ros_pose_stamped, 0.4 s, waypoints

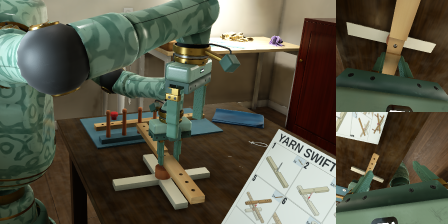R 419 -380 317, 0 0 -100, -66 -75 1, 110. L 468 -105 90, 1 0 -100, 100 10 1, 36. Base. Camera 194 -1036 585, 26 90 -34, 97 -25 5
right_pose: {position: {x: 0.4190, y: -0.3796, z: 0.3174}, orientation: {x: 0.935, y: -0.355, z: -0.001, w: 0.003}}
right_gripper: {position: 0.1100}
left_pose: {position: {x: 0.4684, y: -0.1045, z: 0.0905}, orientation: {x: 0.672, y: 0.740, z: 0.002, w: 0.002}}
left_gripper: {position: 0.0356}
base: {forward: 0.0000, left: 0.0000, turn_left: 0.000}

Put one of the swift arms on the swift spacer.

right_pose: {position: {x: 0.4189, y: -0.3795, z: 0.3174}, orientation: {x: 0.935, y: -0.355, z: -0.001, w: 0.003}}
left_pose: {position: {x: 0.4684, y: -0.1040, z: 0.0823}, orientation: {x: 0.669, y: 0.743, z: 0.005, w: -0.001}}
left_gripper: {position: 0.0261}
